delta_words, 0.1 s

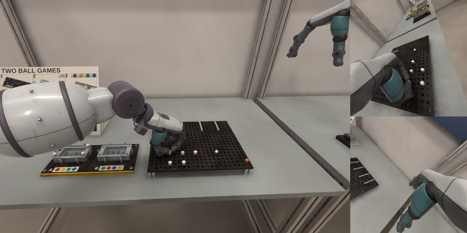R 455 108 565, 0 100 0, -39 0 92, 119, tips 21 -14 152, 30 130 154, 6 130 155. L -19 401 428, 0 100 0, -85 0 -52, 0, tips 24 -44 133, 27 -70 136, 9 -54 85. Base. Head -23 31. Camera 1245, 0 52 86, 100 0 0

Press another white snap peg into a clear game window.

R right 0t500500500 L left 3 up 18t501496498i500503499m500500498 B500500500
